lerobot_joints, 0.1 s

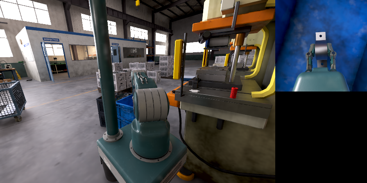R joints -54 78 58 114 -15 81, 500 588 656, 54 34 -77, 55 -84 1, 29. Base. Camera -257 -255 1174, 62 73 -29, 75 -66 -4
{"j1.pos": -54.4, "j2.pos": 78.2, "j3.pos": 58.1, "j4.pos": 114.2, "j5.pos": -15.1, "j6.pos": 81.4, "grip.pos": 42, "forward.pos": 0.0, "left.pos": 0.0, "turn_left.pos": 0.0}

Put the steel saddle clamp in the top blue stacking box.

{"j1.pos": -54.4, "j2.pos": 80.4, "j3.pos": 56.1, "j4.pos": 113.1, "j5.pos": -15.0, "j6.pos": 82.6, "grip.pos": 0, "forward.pos": 0.0, "left.pos": 0.0, "turn_left.pos": 0.0}
